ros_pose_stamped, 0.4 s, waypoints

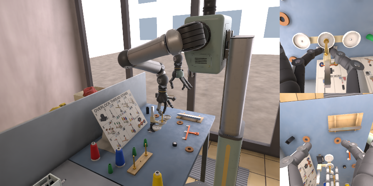R 324 -303 247, 0 0 -100, -100 0 0, 69, tips 0 -44 145, 23 103 129, 0 43 147, -23 100 132. L 320 -2 155, 2 0 -100, 12 99 1, 17, tips 0 18 145, 23 -101 131, 0 -16 146, -23 -103 129. Base. Camera -169 1039 701, 51 -80 -33, -85 -52 -5
right_pose: {position: {x: 0.3237, y: -0.3029, z: 0.2468}, orientation: {x: 0.708, y: -0.707, z: -0.001, w: 0.002}}
right_gripper: {position: 0.0692}
right_thumb: {thumb_x: 0.0000, thumb_y: -0.0444, thumb_z: 0.1448}
right_index: {index_x: 0.0230, index_y: 0.1025, index_z: 0.1293}
right_middle: {middle_x: 0.0000, middle_y: 0.0425, middle_z: 0.1467}
right_ring: {ring_x: -0.0230, ring_y: 0.0999, ring_z: 0.1316}
left_pose: {position: {x: 0.3202, y: -0.0022, z: 0.1546}, orientation: {x: 0.060, y: 0.998, z: 0.002, w: 0.010}}
left_gripper: {position: 0.0167}
left_thumb: {thumb_x: 0.0000, thumb_y: 0.0180, thumb_z: 0.1446}
left_index: {index_x: 0.0230, index_y: -0.1009, index_z: 0.1308}
left_middle: {middle_x: 0.0000, middle_y: -0.0164, middle_z: 0.1465}
left_ring: {ring_x: -0.0230, ring_y: -0.1029, ring_z: 0.1290}
base: {forward: 0.0000, left: 0.0000, turn_left: 0.000}

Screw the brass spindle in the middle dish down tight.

right_pose: {position: {x: 0.3238, y: -0.3029, z: 0.2469}, orientation: {x: 0.708, y: -0.707, z: -0.001, w: 0.002}}
right_thumb: {thumb_x: 0.0000, thumb_y: -0.0440, thumb_z: 0.1448}
right_index: {index_x: 0.0230, index_y: 0.1020, index_z: 0.1296}
right_ring: {ring_x: -0.0230, ring_y: 0.1031, ring_z: 0.1285}
left_pose: {position: {x: 0.3212, y: -0.0022, z: 0.1545}, orientation: {x: -0.366, y: 0.930, z: -0.003, w: 0.012}}
left_gripper: {position: 0.0169}
left_thumb: {thumb_x: 0.0000, thumb_y: 0.0185, thumb_z: 0.1448}
left_index: {index_x: 0.0230, index_y: -0.1028, index_z: 0.1289}
left_middle: {middle_x: 0.0000, middle_y: -0.0165, middle_z: 0.1464}
left_ring: {ring_x: -0.0230, ring_y: -0.1022, ring_z: 0.1295}
